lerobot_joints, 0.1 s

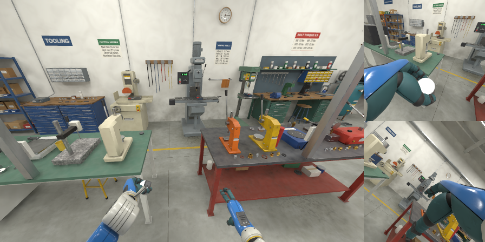R joints -23 28 -19 132 -23 -29 42, 461 -193 1181, 64 7 -76, 76 9 65, 96, tips 15 -12 123, 21 106 124, 4 106 125. L joints 4 27 -25 135 -13 -86 104, 517 170 1242, 58 -40 -71, -57 -82 0, 43, tips 15 -17 124, 21 -73 125, 4 -76 125. Torso joints 931. Base. Head 0 26. Camera 146 -1 1753, 90 0 -44, 0 -100 0
{"right_j1.pos": -23.2, "right_j2.pos": 27.8, "right_j3.pos": -18.9, "right_j4.pos": 131.9, "right_j5.pos": -22.9, "right_j6.pos": -29.2, "right_j7.pos": 41.5, "right_grip.pos": 100, "right_thumb_x.pos": 15.0, "right_thumb_y.pos": -12.0, "right_thumb_z.pos": 123.1, "right_index_x.pos": 21.2, "right_index_y.pos": 105.7, "right_index_z.pos": 124.2, "right_middle_x.pos": 4.1, "right_middle_y.pos": 106.4, "right_middle_z.pos": 125.3, "left_j1.pos": 3.8, "left_j2.pos": 26.5, "left_j3.pos": -24.6, "left_j4.pos": 134.7, "left_j5.pos": -13.0, "left_j6.pos": -85.6, "left_j7.pos": 103.6, "left_grip.pos": 45, "left_thumb_x.pos": 15.0, "left_thumb_y.pos": -16.7, "left_thumb_z.pos": 124.3, "left_index_x.pos": 20.6, "left_index_y.pos": -73.4, "left_index_z.pos": 125.2, "left_middle_x.pos": 4.3, "left_middle_y.pos": -75.9, "left_middle_z.pos": 125.2, "t1.pos": 931.1, "forward.pos": 0.0, "left.pos": 0.0, "turn_left.pos": 0.0, "pan.pos": 0.1, "tilt.pos": 25.8}

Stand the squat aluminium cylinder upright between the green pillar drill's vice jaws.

{"right_j1.pos": -23.4, "right_j2.pos": 27.6, "right_j3.pos": -19.0, "right_j4.pos": 132.1, "right_j5.pos": -23.2, "right_j6.pos": -29.2, "right_j7.pos": 41.4, "right_grip.pos": 100, "right_thumb_x.pos": 15.0, "right_thumb_y.pos": -12.0, "right_thumb_z.pos": 123.1, "right_index_x.pos": 21.2, "right_index_y.pos": 105.6, "right_index_z.pos": 124.3, "right_middle_x.pos": 4.0, "right_middle_y.pos": 106.3, "right_middle_z.pos": 125.3, "left_j1.pos": 3.5, "left_j2.pos": 26.7, "left_j3.pos": -24.5, "left_j4.pos": 135.1, "left_j5.pos": -12.9, "left_j6.pos": -85.6, "left_j7.pos": 103.6, "left_grip.pos": 29, "left_thumb_x.pos": 16.2, "left_thumb_y.pos": -34.1, "left_thumb_z.pos": 121.3, "left_index_x.pos": 20.1, "left_index_y.pos": -63.4, "left_index_z.pos": 123.2, "left_middle_x.pos": 4.7, "left_middle_y.pos": -69.2, "left_middle_z.pos": 123.4, "t1.pos": 931.2, "forward.pos": 31.1, "left.pos": -17.0, "turn_left.pos": 0.3, "pan.pos": 0.2, "tilt.pos": 25.9}
